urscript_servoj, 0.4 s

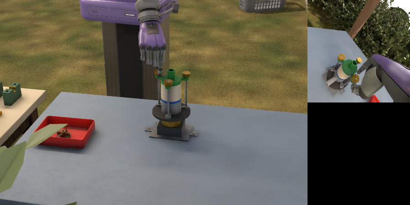R joints -36 91 18 -5 -54 9, 545 360 1005, 0 0 -100, 88 47 0, 14, tips 15 24 122, 15 71 123, 6 36 86, -8 32 78, -18 32 70. Torso joints 702. Base. Camera 1735 777 1561, -83 -30 -47, -33 94 -2
servoj([-0.6251, 1.5797, 0.018, -0.0932, -0.9385, 0.1618])
rq_move(215)
set_thumb([0.015, 0.024, 0.122])
set_index([0.015, 0.071, 0.123])
set_middle([0.006, 0.036, 0.086])
set_ring([-0.008, 0.032, 0.078])
set_little([-0.018, 0.032, 0.070])
set_torso([0.702])
set_base([0.000, 0.000, 0.0000])

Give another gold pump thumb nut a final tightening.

servoj([-0.6256, 1.5674, 0.018, -0.0956, -0.9254, 0.1651])
rq_move(216)
set_little([-0.018, 0.032, 0.071])
